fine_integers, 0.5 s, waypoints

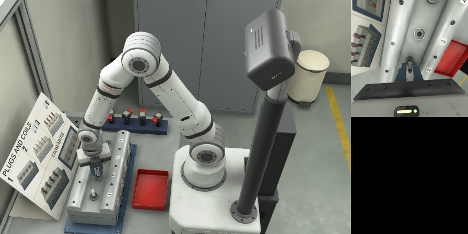R 451 -2 154, 0 0 -100, -92 -38 0, 17. Base. Camera 131 856 1341, 3 -70 -71, -100 -7 2
45137,-191,15383,26103,-17459,76,1667,0,0,0

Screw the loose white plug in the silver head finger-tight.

45191,-249,15345,29812,-9908,79,0,93,0,0
